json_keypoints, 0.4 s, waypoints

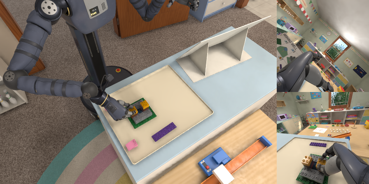R 580 -220 878, 18 63 -75, 96 -27 0, 7, tips 17 30 125, 16 59 125, 6 45 63, -11 43 56, -22 42 51. L 483 212 1166, 52 -86 -1, -84 -51 -18, 96, tips 15 12 123, 21 -106 124, 4 -106 125, -13 -107 122, -28 -104 102. Camera 906 -481 1662, -40 38 -84, 72 70 -3
{"right": {"points": [558.8, -296.2, 968.8, 567.5, -216.6, 878.4, 593.5, -223.9, 878.5], "thumb": [16.6, 29.8, 124.6], "index": [16.3, 58.7, 125.5], "middle": [6.4, 44.9, 62.9], "ring": [-10.5, 42.9, 55.8], "little": [-22.0, 41.8, 50.7]}, "left": {"points": [421.2, 314.9, 1167.9, 434.3, 182.8, 1155.7, 532.1, 241.5, 1177.1], "thumb": [15.0, 12.0, 123.1], "index": [21.1, -105.6, 124.2], "middle": [4.0, -106.2, 125.3], "ring": [-12.6, -106.9, 121.5], "little": [-28.1, -104.4, 102.2]}}

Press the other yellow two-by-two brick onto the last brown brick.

{"right": {"points": [559.0, -295.5, 950.5, 569.7, -218.2, 858.8, 588.9, -223.7, 858.6], "thumb": [16.5, 46.3, 119.5], "index": [18.4, 43.2, 119.6], "middle": [6.3, 44.9, 63.6], "ring": [-10.8, 43.1, 55.5], "little": [-21.6, 41.8, 50.7]}, "left": {"points": [422.9, 314.3, 1167.3, 436.0, 182.2, 1155.0, 533.8, 240.9, 1176.2]}}
